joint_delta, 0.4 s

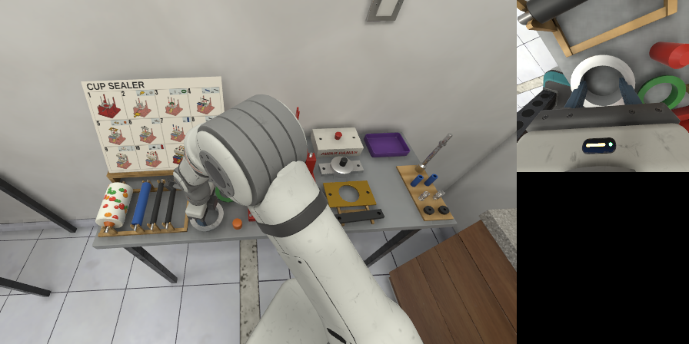R joints -79 45 102 0 33 -36, 164 536 29, 0 0 -100, 91 42 0, 59. Torso joints 463. Base. Head 36 53. Camera -17 194 735, 48 35 -80, 59 -81 0

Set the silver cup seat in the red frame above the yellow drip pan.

R517426518497557507510 B500500500
